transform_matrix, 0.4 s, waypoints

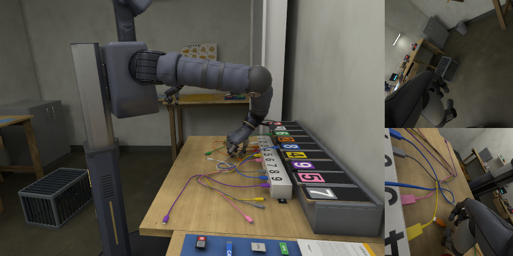R 411 -220 10, -2 20 -98, -100 -4 1, 7, tips 17 31 106, 18 63 108, 6 43 74, -10 40 66, -22 40 59. L 389 411 147, -19 -7 -98, 34 -94 0, 7, tips 18 -32 107, 18 -62 108, 7 -44 74, -10 -40 66, -21 -39 59. Base. Camera -198 -1008 432, 44 86 -28, 88 -47 -5
right matrix: 0.039 -0.999 -0.019 0.411 -0.980 -0.042 0.196 -0.220 -0.196 0.011 -0.981 0.010; gripper: 0.007; thumb: 0.017 0.031 0.106; index: 0.018 0.063 0.108; middle: 0.006 0.043 0.074; ring: -0.010 0.040 0.066; little: -0.022 0.040 0.059
left matrix: 0.921 0.342 -0.186 0.389 0.336 -0.940 -0.068 0.411 -0.198 0.000 -0.980 0.147; gripper: 0.007; thumb: 0.018 -0.032 0.107; index: 0.018 -0.062 0.108; middle: 0.007 -0.044 0.074; ring: -0.010 -0.040 0.066; little: -0.021 -0.039 0.059
base: 0.000 0.000 0.000

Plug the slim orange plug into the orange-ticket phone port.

right matrix: 0.042 -0.999 -0.017 0.411 -0.980 -0.044 0.194 -0.219 -0.195 0.009 -0.981 -0.001; thumb: 0.017 0.031 0.107; index: 0.018 0.062 0.108; middle: 0.006 0.044 0.074; ring: -0.010 0.040 0.065; little: -0.021 0.040 0.058
left matrix: 0.924 0.334 -0.183 0.389 0.328 -0.942 -0.067 0.412 -0.195 0.002 -0.981 0.147; gripper: 0.006; thumb: 0.017 -0.031 0.107; index: 0.018 -0.063 0.107; little: -0.021 -0.039 0.058
